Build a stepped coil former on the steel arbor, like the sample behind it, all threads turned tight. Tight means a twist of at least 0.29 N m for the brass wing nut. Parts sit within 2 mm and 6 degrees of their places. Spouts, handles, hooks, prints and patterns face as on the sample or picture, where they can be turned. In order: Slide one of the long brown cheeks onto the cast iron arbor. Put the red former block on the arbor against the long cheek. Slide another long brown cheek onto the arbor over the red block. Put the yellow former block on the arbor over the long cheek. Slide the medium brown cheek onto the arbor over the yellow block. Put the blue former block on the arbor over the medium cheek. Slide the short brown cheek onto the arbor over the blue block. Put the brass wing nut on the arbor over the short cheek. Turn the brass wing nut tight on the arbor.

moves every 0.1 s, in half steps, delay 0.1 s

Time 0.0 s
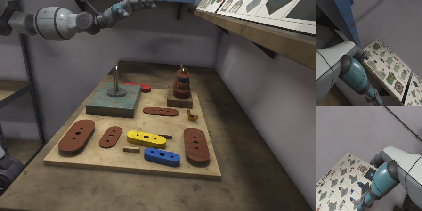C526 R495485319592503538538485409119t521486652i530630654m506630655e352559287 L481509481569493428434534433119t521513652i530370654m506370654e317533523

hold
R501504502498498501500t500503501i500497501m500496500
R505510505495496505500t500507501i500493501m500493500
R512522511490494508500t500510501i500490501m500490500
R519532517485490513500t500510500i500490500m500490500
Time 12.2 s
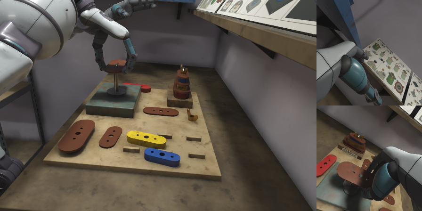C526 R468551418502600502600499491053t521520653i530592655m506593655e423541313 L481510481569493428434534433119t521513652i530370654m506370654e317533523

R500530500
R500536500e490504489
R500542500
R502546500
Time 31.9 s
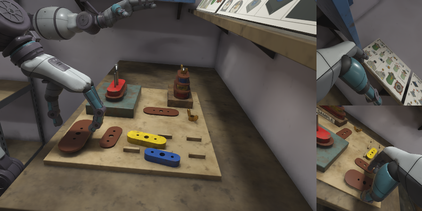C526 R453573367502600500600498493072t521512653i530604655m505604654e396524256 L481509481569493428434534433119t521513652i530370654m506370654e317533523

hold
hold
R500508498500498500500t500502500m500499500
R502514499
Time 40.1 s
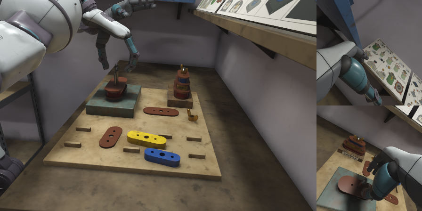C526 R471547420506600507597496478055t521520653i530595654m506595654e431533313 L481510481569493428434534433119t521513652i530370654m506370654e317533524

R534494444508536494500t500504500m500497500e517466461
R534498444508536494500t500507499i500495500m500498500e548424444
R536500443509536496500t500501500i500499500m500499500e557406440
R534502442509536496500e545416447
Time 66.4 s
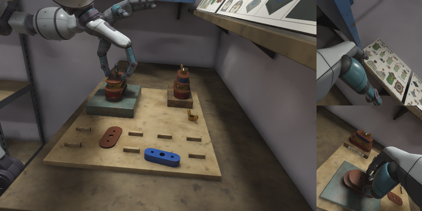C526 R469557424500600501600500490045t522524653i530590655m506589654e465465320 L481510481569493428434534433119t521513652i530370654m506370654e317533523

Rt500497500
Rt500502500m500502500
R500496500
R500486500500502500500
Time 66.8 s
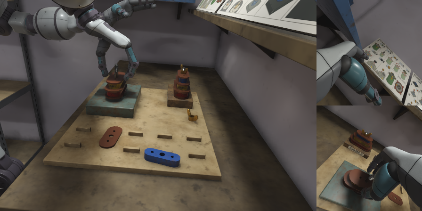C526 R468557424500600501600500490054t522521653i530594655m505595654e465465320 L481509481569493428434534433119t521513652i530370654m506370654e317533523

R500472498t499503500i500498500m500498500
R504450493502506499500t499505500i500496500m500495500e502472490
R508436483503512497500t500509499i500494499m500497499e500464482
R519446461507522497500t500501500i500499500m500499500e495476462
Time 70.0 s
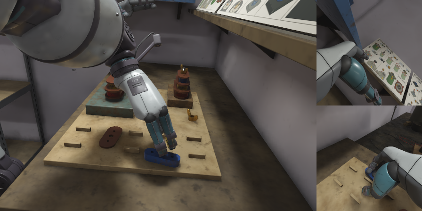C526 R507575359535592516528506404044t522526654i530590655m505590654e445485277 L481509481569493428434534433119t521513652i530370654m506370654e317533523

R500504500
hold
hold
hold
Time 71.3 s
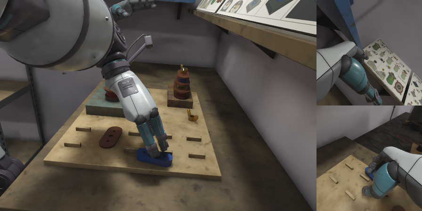C526 R501575359535592516528506404044t522526654i530590655m506590654e443487275 L481509481569493428434534433119t521513652i530370654m506370654e317533523

R494504499
hold
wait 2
R500490500
R499482498501504504500
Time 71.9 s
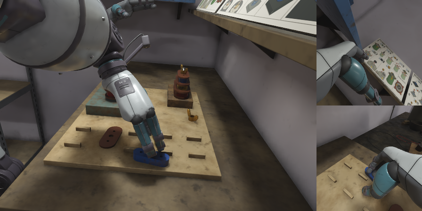C526 R500575359534593516529506404044t522526654i530590655m506591655e442487275 L481510481569493428434534433119t521513652i530370654m506370654e317533523

R499478494498510508500
R500482490497516514500m500499500
R501486488495522519500m500499499
R501490488494526523500e515496522
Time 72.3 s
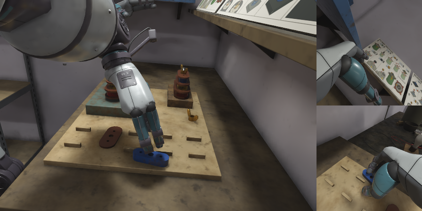C526 R500571356527596511517507402044t522526654i530590655m505590655e444486276 L481509481569493428434534433119t521513652i530370654m506370654e317533523

R501494488494526523500e517496525
R501492486494526523500
R500496484494526523500
R500500484494526523500
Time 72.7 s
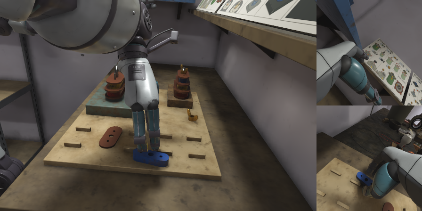C526 R499569353512599504497504400044t522526654i530590655m506590654e446486281 L481509481569493428434534433119t521513652i530370654m506370654e317533523

R500508484495522521500
R501516486496518518500
R500524492498512510500
R500526498499506504500
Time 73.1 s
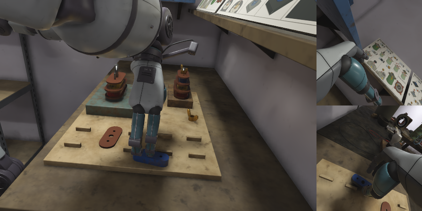C526 R499573350500600500483500401044t522526654i530590655m506590654e447489285 L481509481569493428434534433119t521513652i530370654m506370654e317533523

R498516500
R500506500
hold
hold
R498504501500504500500t500503500i500498500m500499500
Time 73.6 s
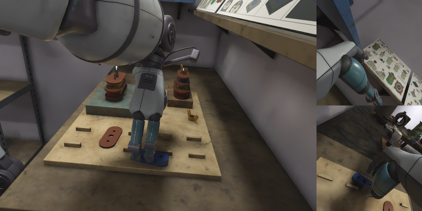C526 R499574350500600500483500401044t522526654i530590655m506590654e447490285 L481509481569493428434534433119t521513652i530370654m506370654e317533523

R497508503500508500500t500502500i500499500m501500500
R497516505500508500500t500509498i500495499m500497499e502506511
R499524504t500502500i500499500m500499500e502506511
R500526502t500503500i500496500m500496500
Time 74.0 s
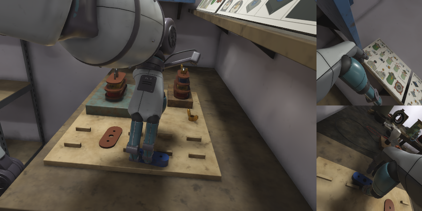C526 R498577351500600500478500402036t522532653i530587654m506588654e447491287 L481509481569493428434534433119t521513652i530370654m506370654e317533523

R498526500t500502501m500496501
R500514500t500504500i500496500m500496500
R500506500t500504500i500496500m500495500
Rt500504500i500496500m500495500
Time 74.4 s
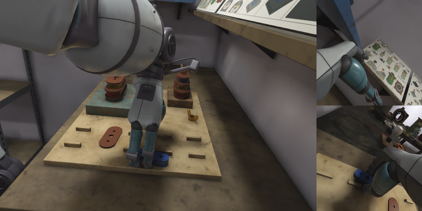C526 R498580351500600500479500402030t522534653i530583654m506584654e447493288 L481509481569493428434534433119t521513652i530370654m506370654e317533523

Rt500504500i500496500m500495500
R499502498t500501500i499500500m500495500
R499498498t500508498i500496499m500498499
R500488498t501523493i500487496m500495497
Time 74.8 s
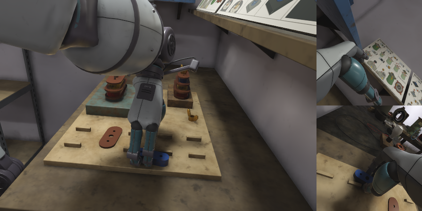C526 R498580351500600501479501402026t522534654i529581655m506579655e447493287 L481510481569493428434534433119t521513652i530370654m506370654e317533523

R500478500t503535487i500479493m500491496
R500472500t504536486i499477492m501488496
R500472502i499476491m501487495
R500474502e509478498
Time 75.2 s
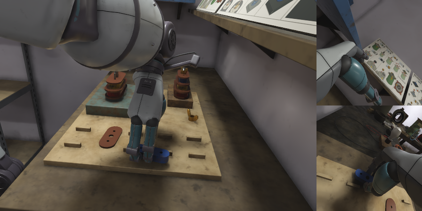C526 R498576351500600500478500402022t522538653i529580654m506580654e447491286 L481509481569493428434534433119t521513652i530370654m506370654e317533523

R500478500e511472498
R502488499e508480500
hold
R500500500
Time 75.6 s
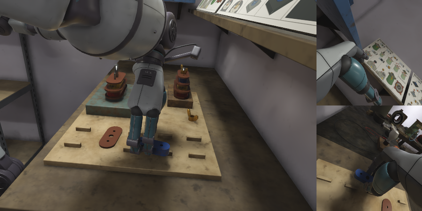C526 R498572351500600500479500402022t522538653i529580654m506580654e449487286 L481509481569493428434534433119t521513652i530370654m506370654e317533523

hold
R500498502
R499488506500498500500e508478502
R495478511500492500500e516458504
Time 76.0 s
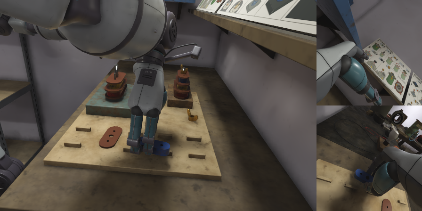C526 R498572351500600500479500402022t522538653i529580654m506580654e449486286 L481509481569493428434534433119t521513652i530370654m506370654e317533523

R491470522500482500500e515458506
R484472533500474500500e514468510
R481468545500468500500e521452515
R480466549500464500500e524444520
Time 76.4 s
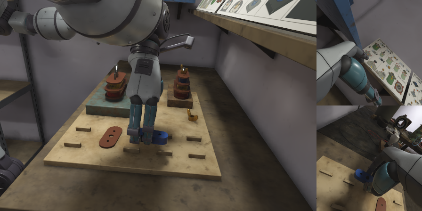C526 R496566356501600500493500400022t522538653i529580654m506580654e453477288 L481509481569493428434534433119t521513652i530370654m506370654e317533523

R480466551500462500500e520454519
R478468550500462500500e514468518
R480466551500462500500e512472517
R480466549500462500500e510470517
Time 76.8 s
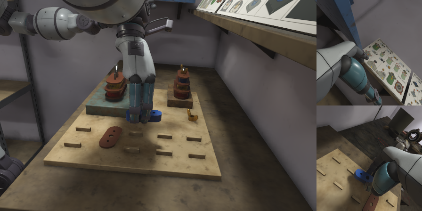C526 R491559367501600500520500402022t522538653i529580654m506580654e456468292 L481509481569493428434534433119t521513652i530370654m506370654e317533523

R478466548500462500500e511470515
R478466550500462498500e511470515
R480466551502462499500e510470517
R480466549500462500500
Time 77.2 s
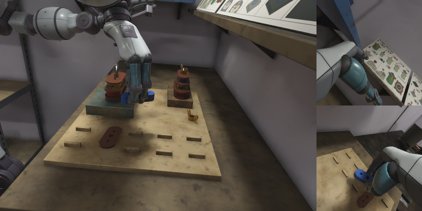C526 R487552377502600501547500412022t522538653i529580654m506580654e459462295 L481510481569493428434534433119t521513652i530370654m506370654e317533523

R480466549500462500500
R478468550500462500500
R478470550502462500500
R479474553502462499500e508470520
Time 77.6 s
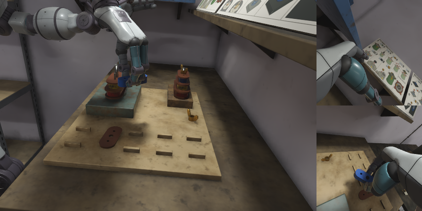C526 R483545388502600501569499428022t522538653i529580654m506580654e461456299 L481509481569493428434534433119t521513652i530370654m506370654e317533523

R477480554500462498500
R477484556500462498500
R477492556500462500500
R477496556502462500500e506484526
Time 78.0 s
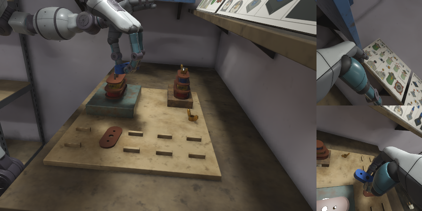C526 R477541401502600501588499453022t522538653i529580654m506580654e462452304 L481509481569493428434534433119t521513652i530370654m506370654e317533523

R477498556502462500500
R476498558502462500500
R474500560500462498500
R476500558500464498500e506510520
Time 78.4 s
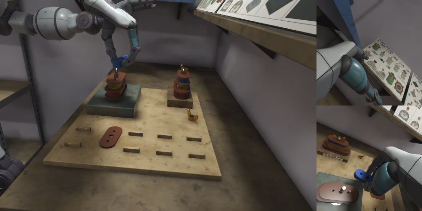C526 R473541412502600502597499475022t522538653i529580654m506580654e464450310 L481510481569493428434534433119t521513652i530370654m506370654e317533523

R477500552502466500500
R482502543502470500500
R490510526502482499500
R495520511502492500500
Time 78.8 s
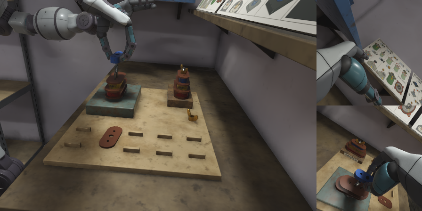C526 R469541422502600502600498499022t522538653i529580654m506580654e465451314 L481509481569493428434534433119t521513652i530370654m506370654e317533523

R500518502
hold
R500500500
hold
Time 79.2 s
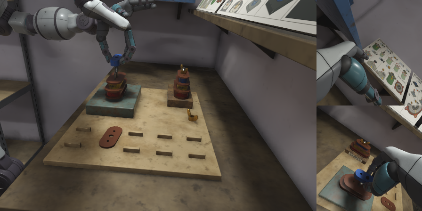C526 R469544422501600503600499500022t522538653i529580654m506580654e465453314 L481509481569493428434534433119t521513652i530370654m506370654e317533523

hold
R500502502498500500500
R498506501498502500500
R498506501498502500500
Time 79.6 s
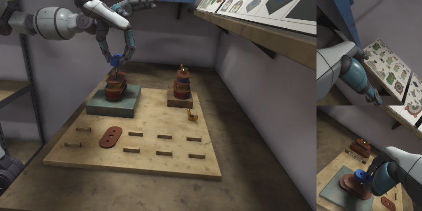C526 R468544423502600502600498500022t522538653i529580654m506580654e465454315 L481509481569493428434534433119t521513652i530370654m506370654e317533523

R500506502
R500508500
R500510500
R500508500
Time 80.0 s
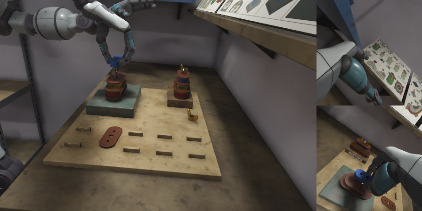C526 R468545423502600502600498499022t522538653i529580654m506580654e465455315 L481509481569493428434534433119t521513652i530370654m506370654e317533523

R500504500
Re500492502
hold
hold
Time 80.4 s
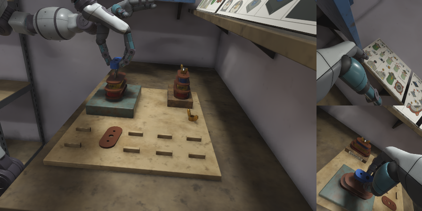C526 R468546423502600502600498499022t522538653i529580654m506580654e465454316 L481509481569493428434534433119t521513652i530370654m506370654e317533523

R500510500
R500520500
R500526500
R502526500
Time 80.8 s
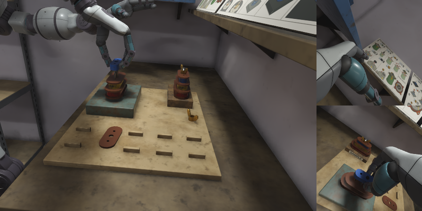C526 R468549423502600502600498499022t522538653i529580654m506580654e465457316 L481510481569493428434534433119t521513652i530370654m506370654e317533523

R500528500
R498530500t502526491i500482494m500490496e501514506
R498536500t501509498i500494499m500497499
R500536500t500499500i500501500m500500501
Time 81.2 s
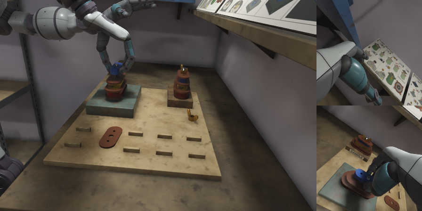C526 R468553423502600502600498499022t521538653i529580654m506580654e465459317 L481509480569493428434534433119t521513652i530370654m506370654e317533523

R500526500
Rt500498500i500501500
Rm500501500
Ri500499500
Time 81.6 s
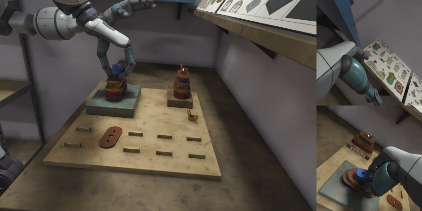C526 R468556423502600502600498499021t521538652i529580654m506579655e465461317 L481509481569493428434534433119t521513652i530370654m506370654e317533523

Rt500496501i500501500m500503500
R500502500t500491501i500505500m500507500
R500500500498498500500t500486501i500508500m500511500
R501500502496492501500t500485501m500510500
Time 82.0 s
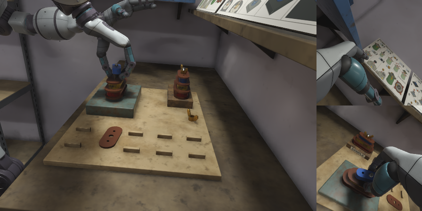C526 R468556423502600502600498499030t522534653i529583654m506584654e465461317 L481509481569493428434534433119t521513652i530370654m506370654e317533523

R503498507494486501500t500494500i501503500m500505500
R503496507494486501500t500501500m500499500
R501496504496490501500
R500498502498492500500t500503500
